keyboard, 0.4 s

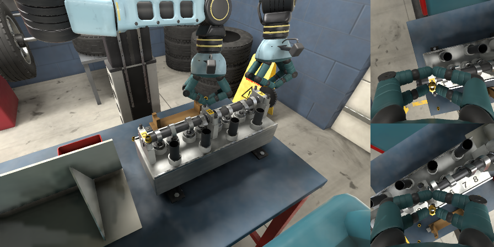R 54 320 430, -1 96 -29, -100 0 3, 0, tips 19 -7 108, 19 7 108, -19 13 110, -19 -13 109. L 234 307 488, 7 96 -27, -97 0 -25, 0, tips 19 6 108, 19 -7 108, -19 -13 109, -19 13 109. Base. Camera 509, 0 66 75, 100 0 0

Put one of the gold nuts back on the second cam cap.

R> index 0 -1 0 middle 0 -1 -1 ring 0 1 -2 L> d3 f12 s8 e4
